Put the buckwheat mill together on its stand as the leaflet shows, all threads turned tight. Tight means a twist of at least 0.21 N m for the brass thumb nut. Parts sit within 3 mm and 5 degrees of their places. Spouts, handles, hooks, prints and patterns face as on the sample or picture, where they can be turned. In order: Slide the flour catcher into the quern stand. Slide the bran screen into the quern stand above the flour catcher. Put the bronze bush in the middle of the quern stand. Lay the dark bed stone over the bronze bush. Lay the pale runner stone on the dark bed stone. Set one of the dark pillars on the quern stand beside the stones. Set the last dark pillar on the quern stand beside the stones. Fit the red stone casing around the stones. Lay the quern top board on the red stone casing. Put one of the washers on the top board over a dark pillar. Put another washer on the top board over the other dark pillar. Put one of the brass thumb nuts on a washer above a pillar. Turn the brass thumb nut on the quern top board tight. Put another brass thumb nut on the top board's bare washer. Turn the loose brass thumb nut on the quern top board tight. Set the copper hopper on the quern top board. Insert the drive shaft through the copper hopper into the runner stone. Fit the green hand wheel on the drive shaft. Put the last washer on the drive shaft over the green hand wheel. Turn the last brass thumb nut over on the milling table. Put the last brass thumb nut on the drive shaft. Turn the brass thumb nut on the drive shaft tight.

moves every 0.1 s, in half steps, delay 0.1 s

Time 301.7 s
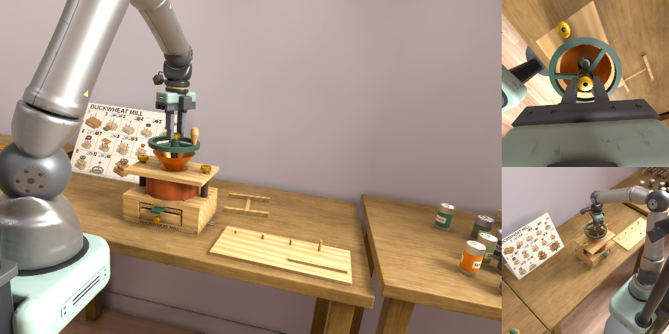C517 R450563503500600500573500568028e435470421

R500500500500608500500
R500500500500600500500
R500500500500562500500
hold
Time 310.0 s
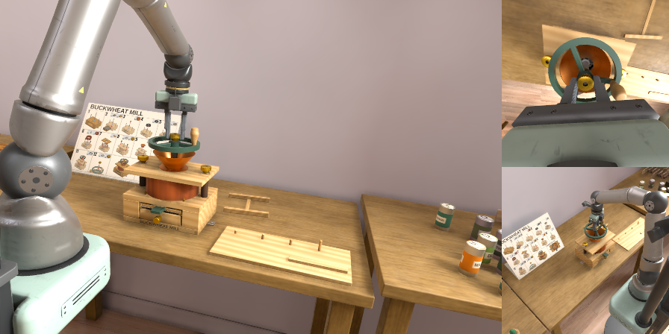C517 R449564503500600500600500505041e432469422

hold
hold
R500500500500492500500
R500500500500456500500
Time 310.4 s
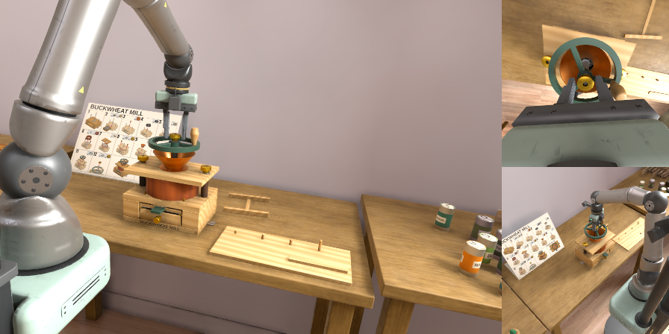C517 R449564503500600500600500508038e432469422

R500500500500416500500e518506497
R500500500500398500500
R500500500500396500500
R499500502500396500500e525506494
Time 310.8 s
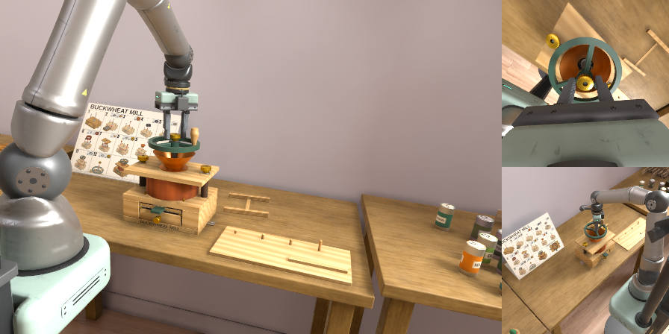C517 R449564503500600500571500571038e436470421

R500500500500396500500
R501500498500396500500e530508493
R498502499500394500500
R502502501500396500500
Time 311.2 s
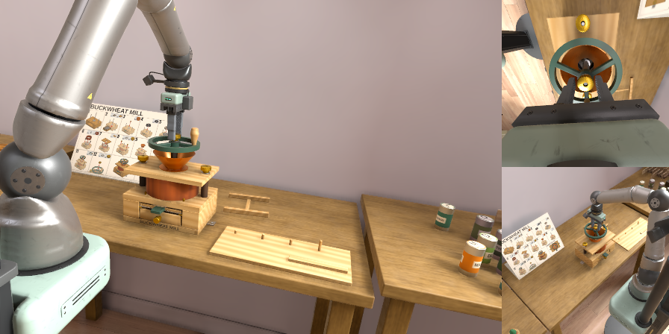C517 R449564503500600500498500600038e442472419

R500500500500396500500e540516492
R500498500500396500500
R502500501500396500500e548522492
R499500502500396500500
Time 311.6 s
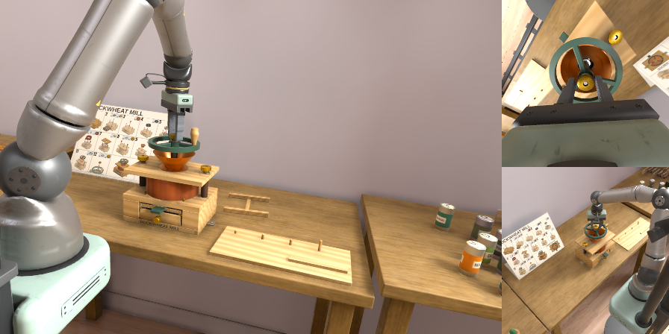C517 R449564503500600500427500568038e452475418

R500500500500396500500e554530494
R501500498500396500500
R500502500500396500500e556538497
R500502500500396500500
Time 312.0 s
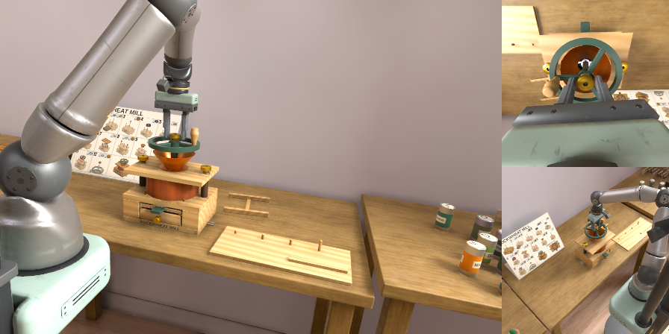C517 R450564503500600500400500495038e464483416

R500500500500396500500e553544503
R500500500500396500500
R500500500500396500500e550548508
R500500500500396500500
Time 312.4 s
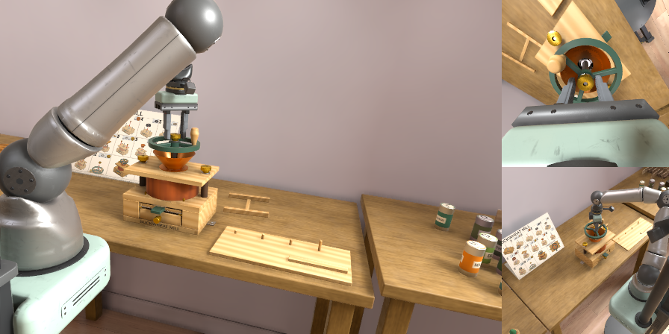C517 R450564503500600500434500425038e475493417

R500502500500396500500e543550511
R498502499501396498500
R500500500501396498500e536550514
R500500500500396500500
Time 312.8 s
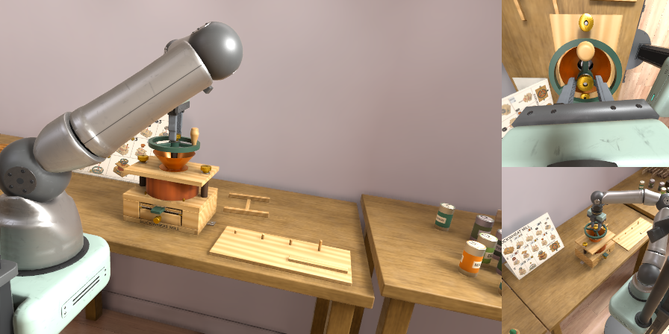C517 R449564503500600501509501400038e484504419

R499502502500396500500
R497500501500396500500e524550518
R500500500500402500500
R502500501500440500500
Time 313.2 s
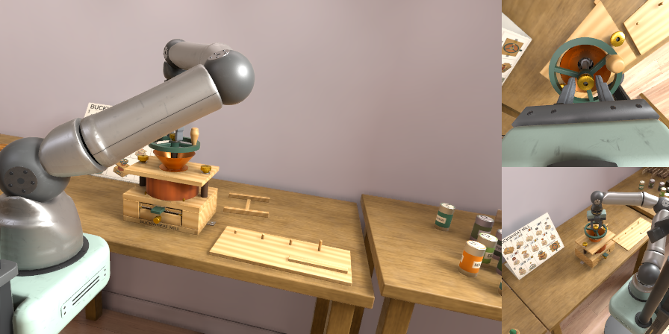C517 R450564503499600500576501435038e490515422

R500500500500480500500
R498500499
R500500500500500500483
hold
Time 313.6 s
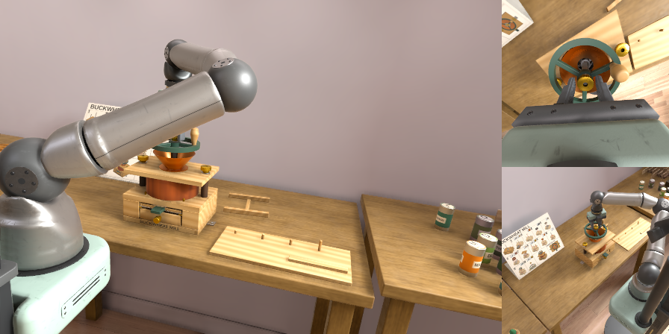C517 R449564503499600500582501443037e490515423

R500500500
hold
R500500500500508500500
R500500500500546500500e493484496
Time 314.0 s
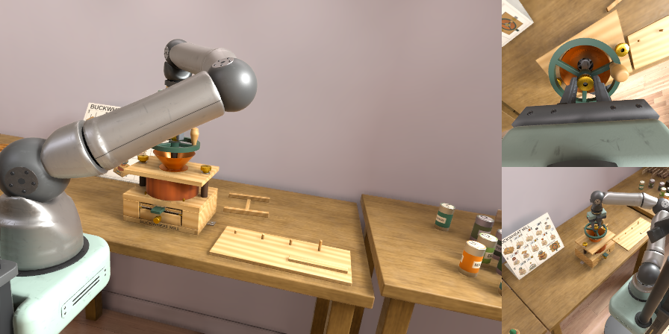C517 R449564503500600500581501441031e490515423

R500500500500584500500
R500500500500600500500
R500500500500604500500e474454486
R500500500500606500500
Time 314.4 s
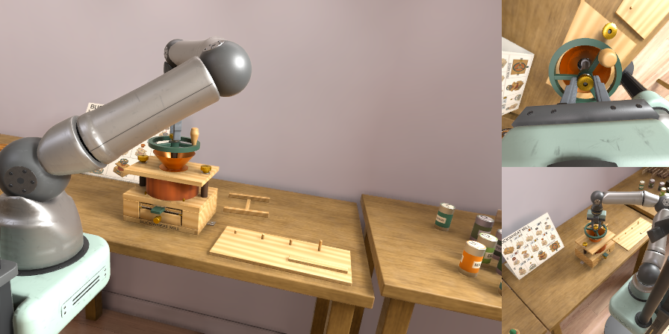C517 R449564503500600501522501403031e485506420

R500500500500606500500
R500500500500604500500e463450491
R500500500500604500500
R500500500500606500500
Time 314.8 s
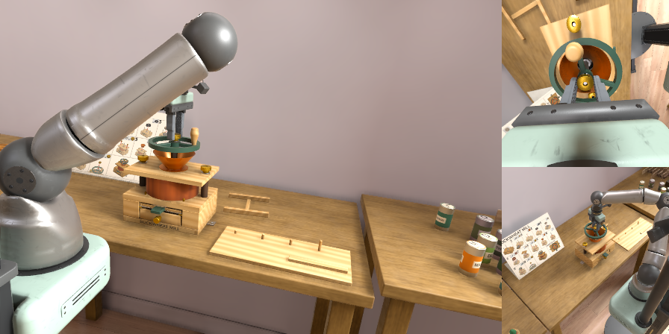C517 R449564503500600500445500416029e477494417

R500500500500606500500e454454494
R500500500500606500500
R500500500500606500500e448458496
R500500500500606500500
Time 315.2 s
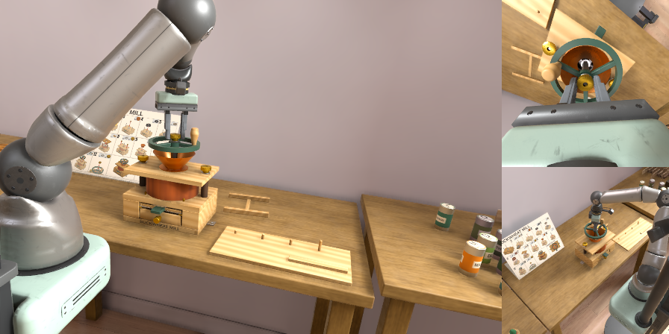C517 R450564503500600500402500481031e466485417

R500500500500606500500e445462501
R500498500501604498500
R500498500500606500500e447468505
R500500500500606500500
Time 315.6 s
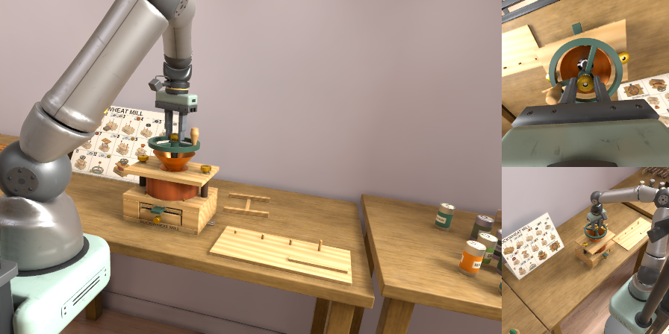C517 R449564503500600500418500558031e454477417

R500500500500606500500e452478508
R500500500498606499500
R500500500500606500500
R500500500501606498500e464486505
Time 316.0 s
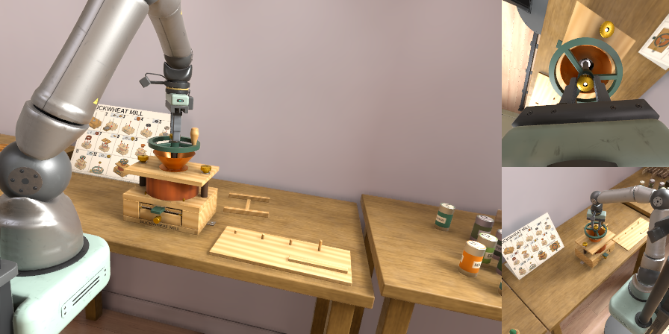C517 R450564503500600500485500599031e443472419

R500498500498598499500
R500498500498560499500
R500500500500522500500
hold
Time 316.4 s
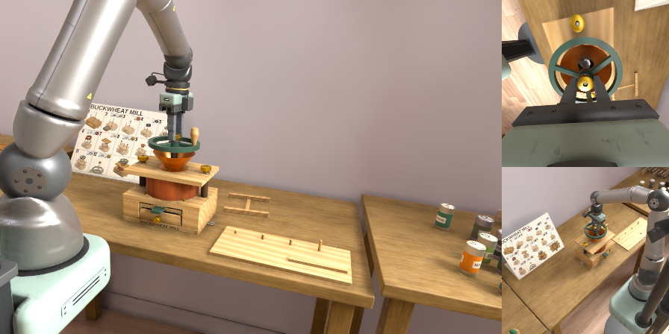C517 R450564503500600499531501595031e440471420

R500500500
R500500500500506500500
R500500500500530500500
R500500500500554500500
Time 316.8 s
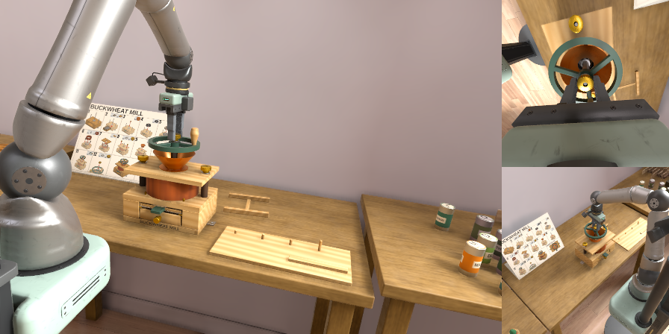C517 R450564503500600500540501592031e439471420

R500500500500540500500
R500500500500514500500
hold
hold
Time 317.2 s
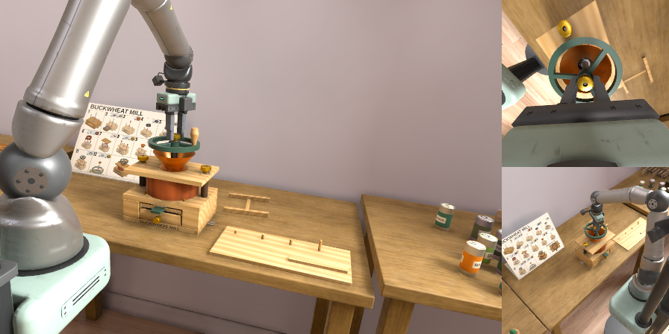C517 R450564503500600500555500583030e437470421

R500500500500530500500
R500500500500556500500e492498502
R500498500500540500500
hold
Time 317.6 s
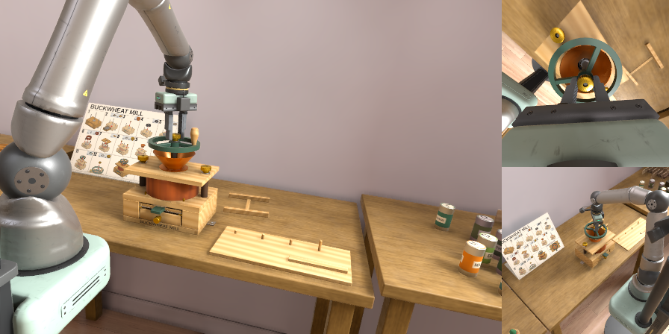C517 R449564503500600500575500566029e436470421

hold
R500500500498532499500
R500500500498556499490
R500498500500542500490
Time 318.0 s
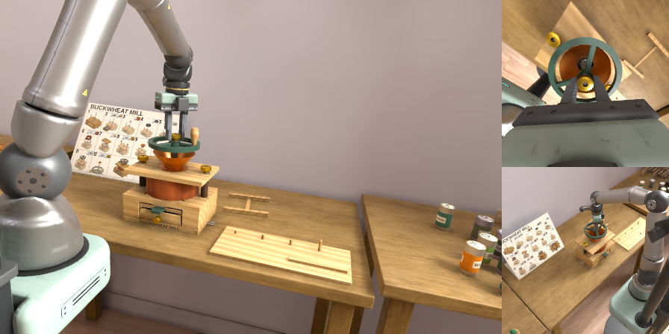C517 R449564503500600499587500549031e435470422

hold
hold
hold
hold
R500500500500502500510
